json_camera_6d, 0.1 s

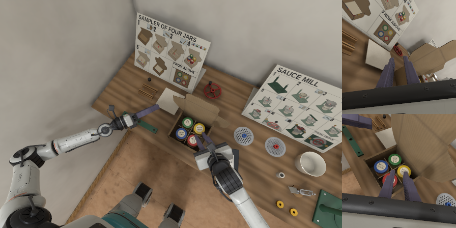R 131 102 699, -15 -36 92, 94 -33 2, 24. L -77 -35 795, 86 -42 29, 34 5 -94, 26. Base. Camera 1624, -6 -33 -94
{"right": {"position": [0.131, 0.102, 0.699], "rotation": [-0.299, -0.874, -0.384, 0.943, -0.333, 0.024], "gripper": 0.024}, "left": {"position": [-0.077, -0.035, 0.795], "rotation": [-0.377, -0.908, -0.182, 0.339, 0.048, -0.940], "gripper": 0.026}, "base": [0.000, 0.000, 0.000]}

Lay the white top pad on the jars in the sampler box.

{"right": {"position": [0.153, 0.097, 0.684], "rotation": [-0.373, -0.789, -0.487, 0.898, -0.439, 0.023], "gripper": 0.024}, "left": {"position": [-0.076, -0.033, 0.803], "rotation": [-0.494, -0.865, -0.090, 0.335, -0.094, -0.938], "gripper": 0.026}, "base": [0.000, 0.000, 0.000]}
